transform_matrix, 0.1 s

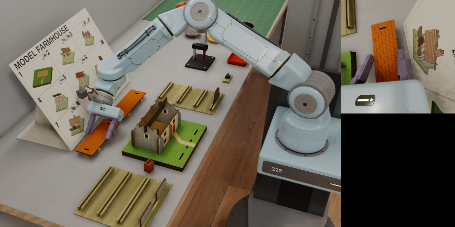R 352 -593 29, 79 -1 -62, -1 -100 0, 57. Base. Camera 1222 25 838, -75 -31 -58, -38 93 0
matrix: 0.616 -0.006 0.787 0.352 0.000 -1.000 -0.008 -0.593 0.787 0.004 -0.616 0.029; gripper: 0.057
base: 0.000 0.000 0.000

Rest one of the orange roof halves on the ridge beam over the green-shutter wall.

matrix: 0.617 -0.007 0.787 0.352 -0.001 -1.000 -0.008 -0.593 0.787 0.004 -0.617 0.029; gripper: 0.047
